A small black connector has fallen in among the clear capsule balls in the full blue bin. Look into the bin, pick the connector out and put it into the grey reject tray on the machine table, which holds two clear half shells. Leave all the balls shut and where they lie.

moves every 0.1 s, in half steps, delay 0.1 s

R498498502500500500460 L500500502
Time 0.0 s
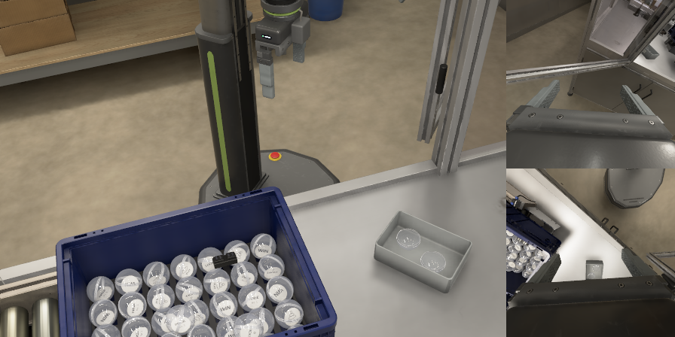C544 R507659470500600500548500588110e446563463 L604706622537545419417476449110e523656697

R497502494498492500460e492512499
R496510481498478498460e480530500
R495516469498466498500e496504500
R492518457496456498460e510486501
R489520451496450500467e512482499
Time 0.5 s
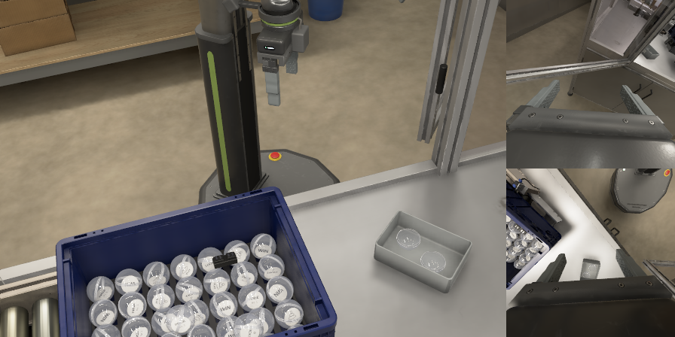C544 R506661464501600499530501595083e445565463 L604707622537545419417476449110e523656697

R485518450494450499500e488516501
R483518450494448501500e464546500
R481518450494448501500e461558504 L496498502
R479516450494450503500e467554505
R479514450494448503500
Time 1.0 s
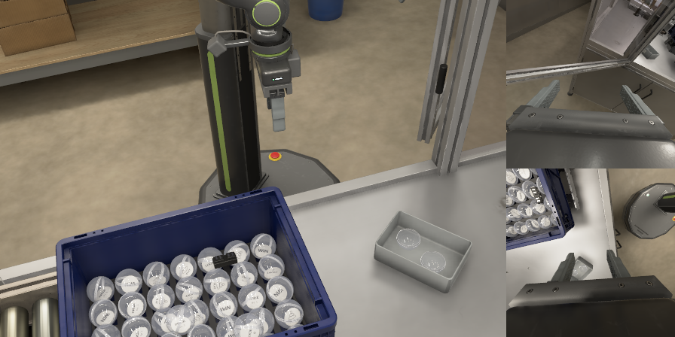C544 R501667450502600495482505598057e440572464 L604706622537545419417476449110e523656697

R479516452495448506500
R479516452495450506500
R477514453495450506500
R475512453495448506500
R473512453495450508500
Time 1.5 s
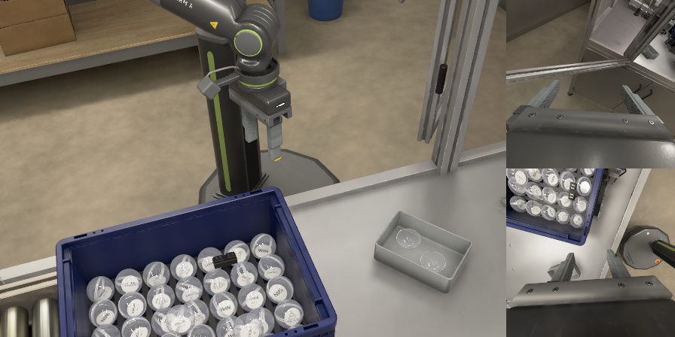C544 R495672436500600492437506578057e435584465 L604706622537546419417476449110e523656697

R473512453495450508500
R472514455497450506500
R470514457499452506500
R470514457499452506500
R470514459499452506500
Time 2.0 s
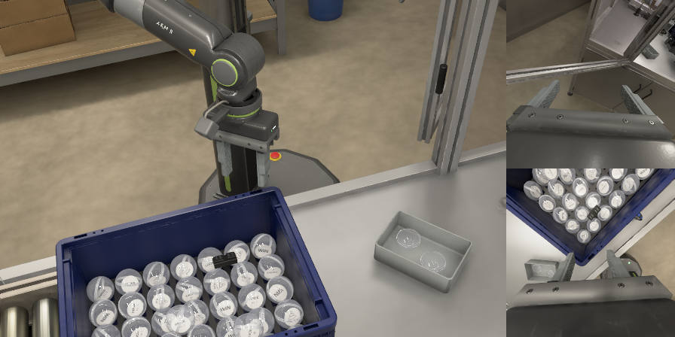C544 R487676422498600491409502540057e433593466 L604706622537546419417476449110e523656697

R470518459499452506500
R470520461500454504500
R473522467502458502500
R477524474504462502500
R482526480504466500500
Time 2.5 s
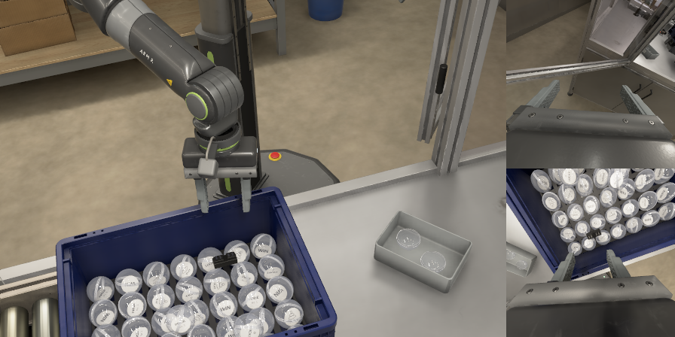C544 R479682411498600492400498499057e433603467 L604706622537545419417476449110e523656697

R487526489504470498500
R492524495504476498500
R496520500502482498500
R500512502500488498500
R500502502500496500500
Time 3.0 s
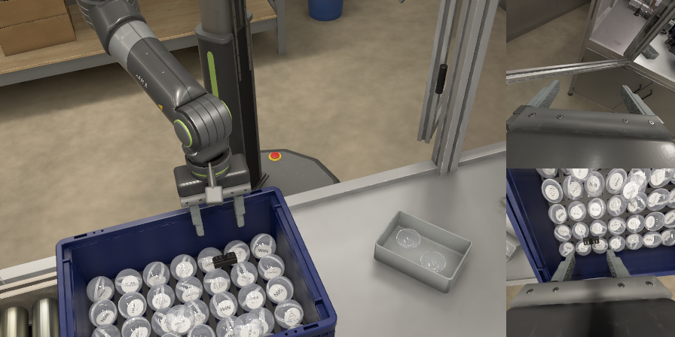C544 R477689408501600496403500475057e436612468 L604706622537546419417476449110e523656697

hold
hold
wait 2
R498496504
R497494506
hold
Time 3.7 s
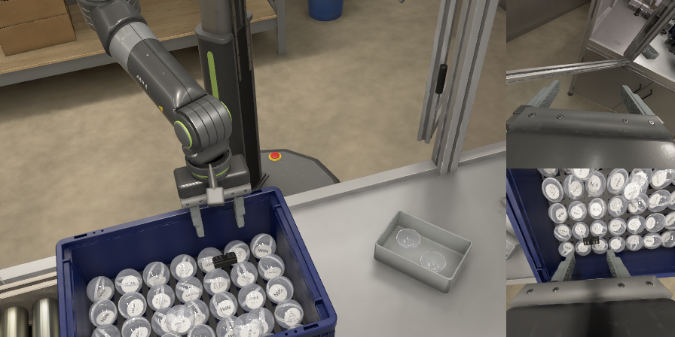C544 R477689409501600496403500474057e436613468 L604706622537546419417476449110e523656697

hold
R498498502
hold
R500504502 L500506502
R500518502e502522500 L500520502e500520498
R500532504e500536500 L500534502e500536500
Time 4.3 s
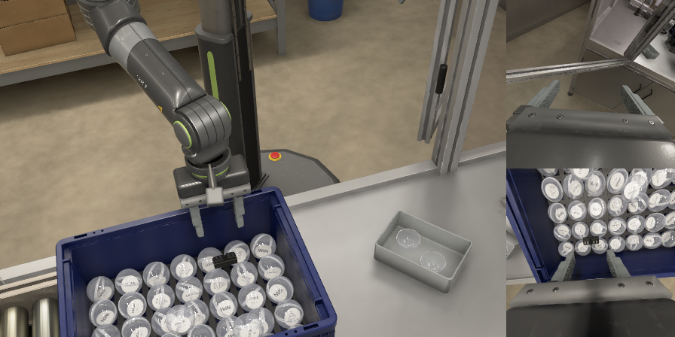C544 R477690409501600496403500474057e436613468 L604708622537546419417476449110e523656697

R500540504e500542500 L500540502e500542502
R498534502e500536498 L500536504e500538504
R498522502e500526498 L498524504e500528504
hold
hold
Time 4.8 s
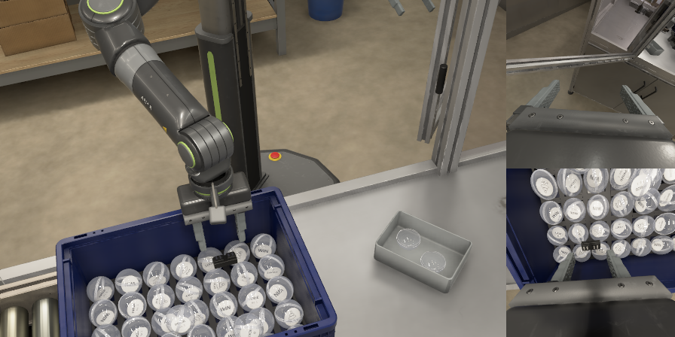C544 R477699409501600496403500474057e436622468 L604716622537545419417476449110e523666697

hold
hold
hold
R500518500500498500500
R500536498
R502540498500498500500 L500500502
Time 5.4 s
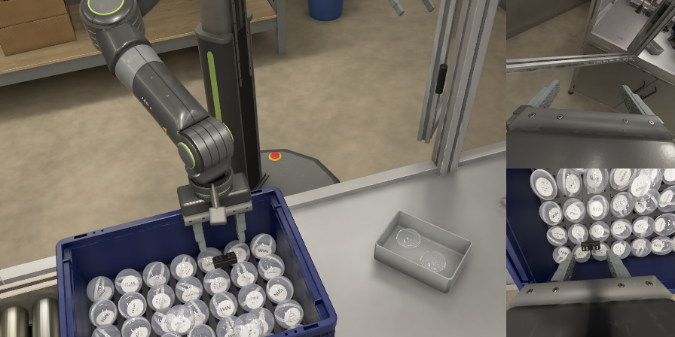C544 R476701408501600496403500474057e437624468 L604716622537545419417476449110e523666697

R502536500
R500530502498498500500
R500522502
R500510502
hold
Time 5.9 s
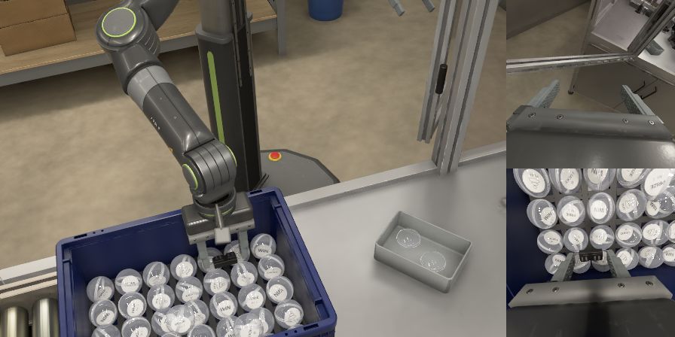C544 R477711408501600496404500472057e440633470 L604716622537545419417476449110e523666697

hold
hold
R500498504500500500474
hold
hold
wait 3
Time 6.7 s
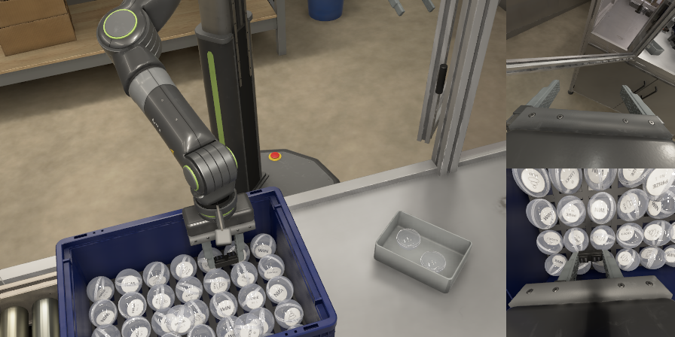C544 R477711408501600496404500472041e441634470 L604716622537546419417476449110e523666697

hold
hold
R498472500492500497500
R500442498486502497500
R504418500480504494500
R510404501475508491500
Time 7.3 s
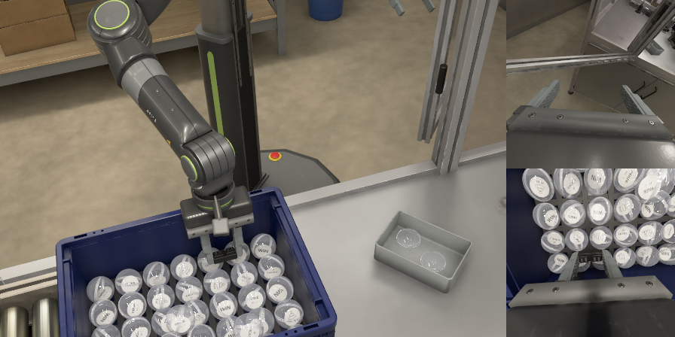C544 R477705407502600490404499473041e436627470 L604716622537545419417476449110e523666697

R526402505473512491500
R545410511471514493500
R564434518471514493500
R578458524473514493500
R584478522470516495500
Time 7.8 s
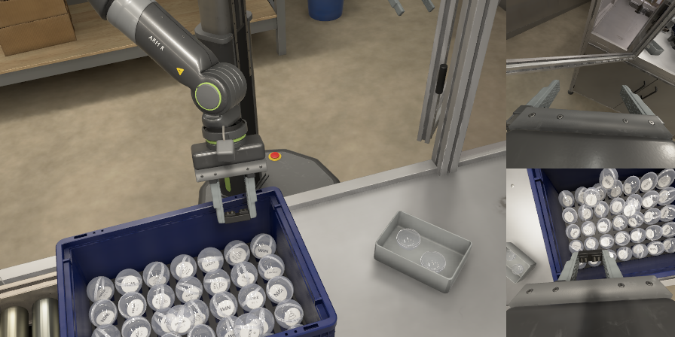C544 R487682409505593464401499484041e433593466 L604716622537545419417476449110e523666697

R585492518468518495500
R589504519468520495500
R590516523470520497500
R592524527474522499500
R592530529476522502500
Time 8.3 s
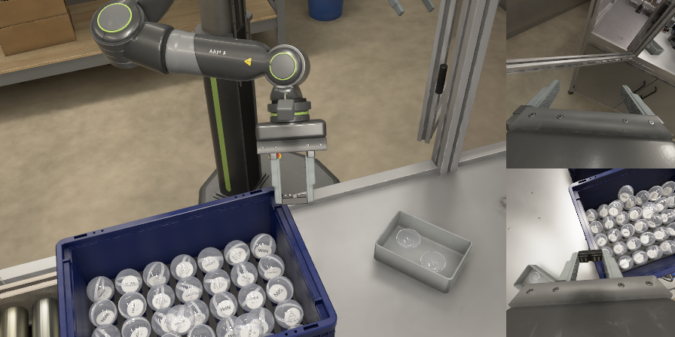C544 R511681413500579439400501500041e442636471 L603716622537546419417476449110e523666697

R588538529480522504500
R583544530484522502500
R581550530490520503500
R579556530496518502500
R577560530500518500500
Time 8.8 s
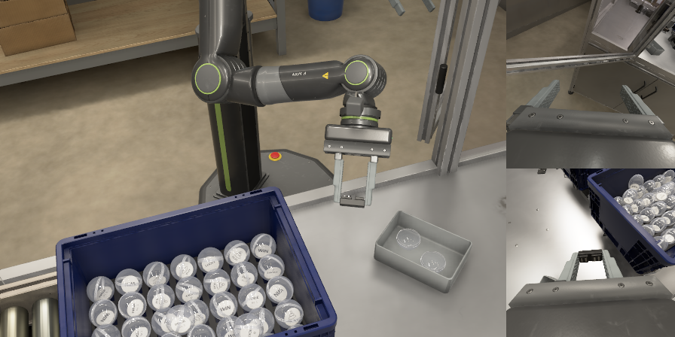C544 R535691420485568428402500521041e479671489 L604716622537546419417476449110e522666697

R573566529506518499500
R567572529510516497500
R562574526515514495500
R552576523517510494500
R542572518519508492500
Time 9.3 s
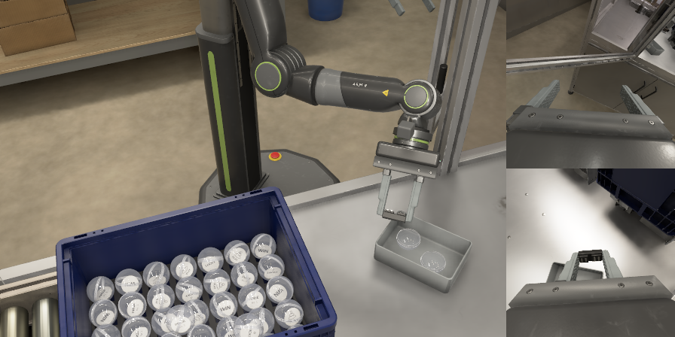C544 R555710427474572436407500537041e506673498 L604717622537545419417476449110e522666697

R529566515517506492500
R519558512517504492500
R509546507515502493500
R502534502511500495500
R500518502
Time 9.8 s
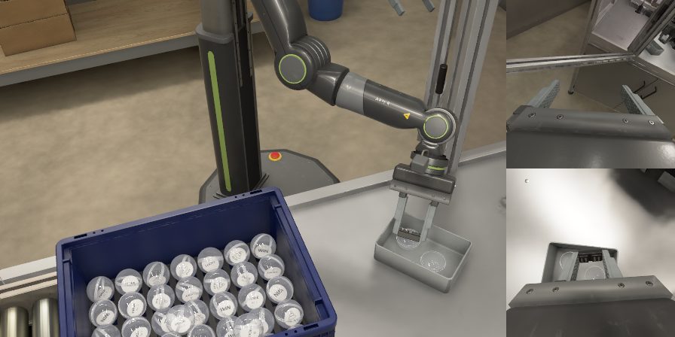C544 R563728430476583449409499542041e516669497 L604716622537545419417476449110e522666697

hold
hold
hold
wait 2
R496500500
hold
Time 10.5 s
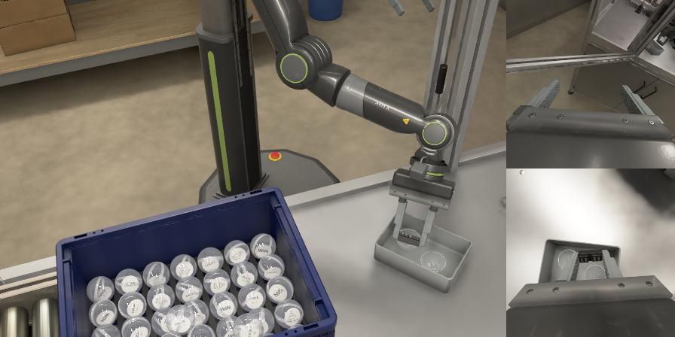C544 R564730430477584451409500542041e516668496 L604716622537545419417476449110e522666697

hold
R498498500
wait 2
R494514503498502500500
R489530505498504500500
R490536503498506500500
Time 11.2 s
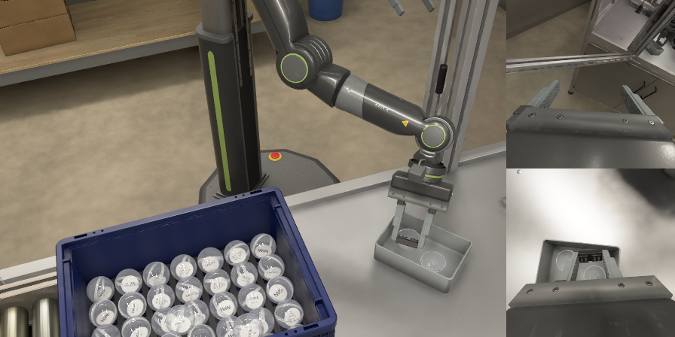C544 R563733430476584451410500543041e517668497 L604716622537545419417476449110e522666697

R492536499496506500500
R494532497
R496526498498500500500
R496522498
R496516498498500502500
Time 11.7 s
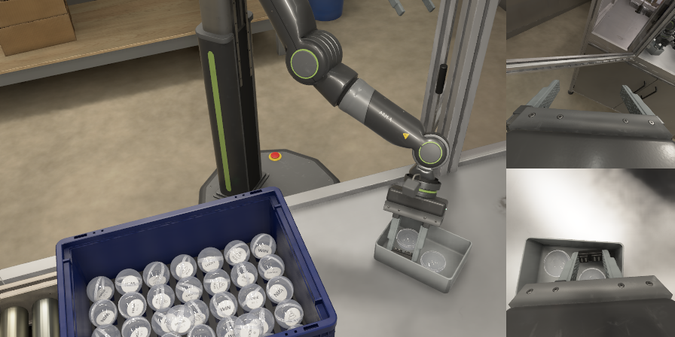C544 R561742430475582449411500546041e521666497 L604716622537545419417476449110e522666697

hold
R498500502
hold
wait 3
R498498502500500500510
R498498502500500498507
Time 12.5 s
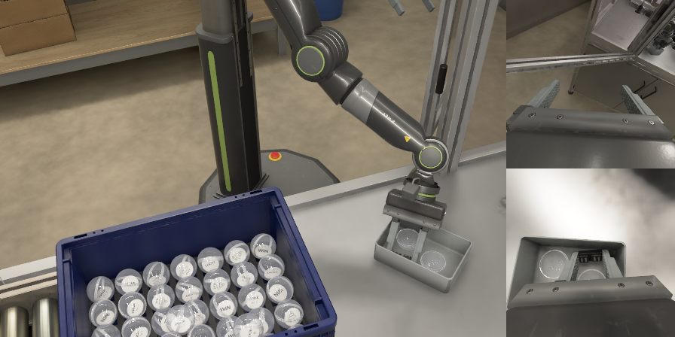C544 R561744429474582449411500546041e524664496 L604716622537545419417476449110e522666697

hold
R498496500500500500500
hold
R498498500
hold
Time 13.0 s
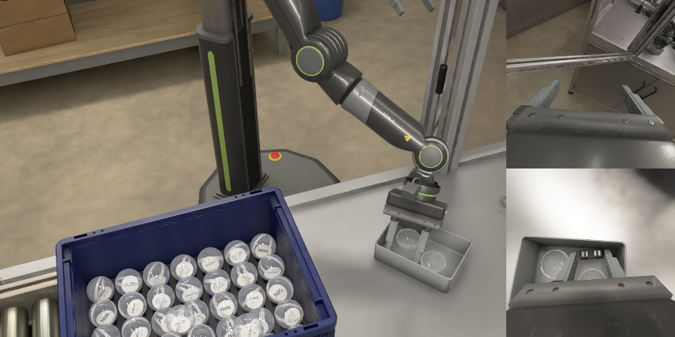C544 R561744429474582449411500546048e524664496 L604716622537545419417476449110e522666697

hold
hold
R498472504
R499444510
R495422514496500502500
R490408515491500505500
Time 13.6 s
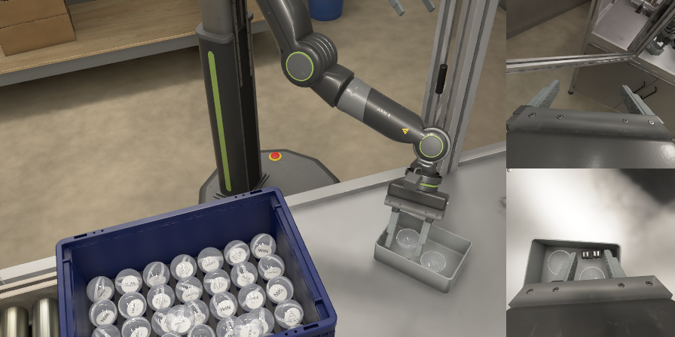C544 R561736431474582449411501546048e519668498 L604716622537545419417476449110e522666697

R484406517489500507500
R480414516485500509500
R479428514483500508500
R477440514483500508500
R477454510485502509500
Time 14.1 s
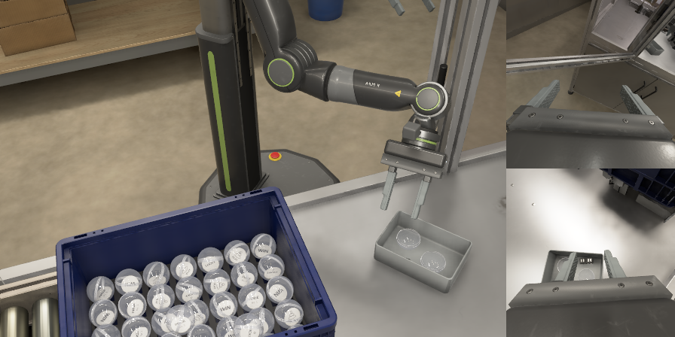C544 R557714435470573439411501545048e510674503 L604716622537545419417476449110e522666697

R481468508487502507500
R489482505
R496494502498500502500
hold
hold
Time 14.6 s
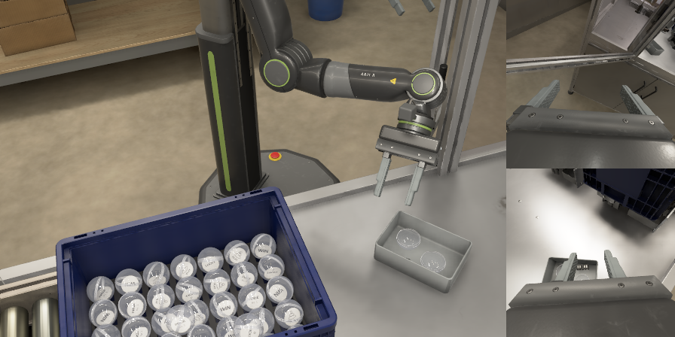C544 R554708436466567434411500546048e508676506 L604716622537545419417476449110e522666697

hold
hold
hold
hold
hold
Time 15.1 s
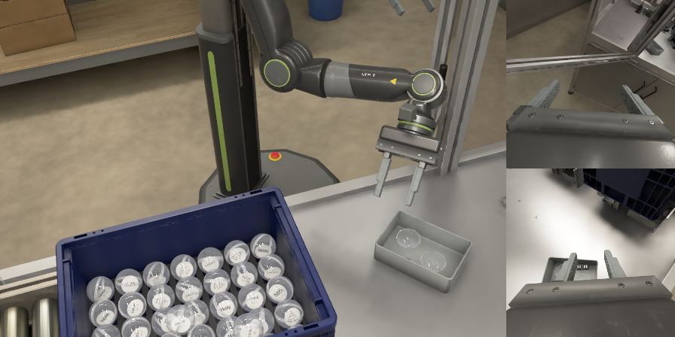C544 R554708436466567434411500546048e508676506 L604716622537545419417476449110e522666697

hold
hold
hold
hold
hold
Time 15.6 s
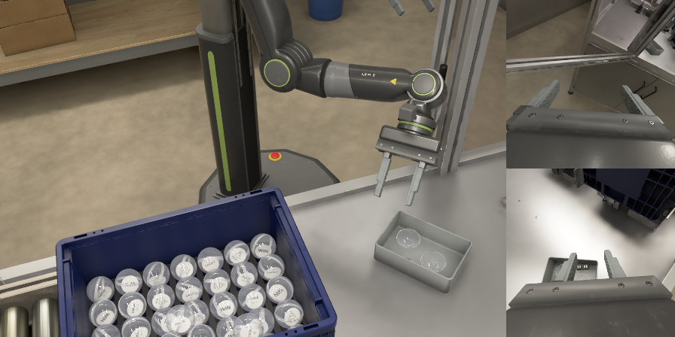C544 R554708436466567434411500546048e508676506 L604716622537545419417476449110e522666697

done
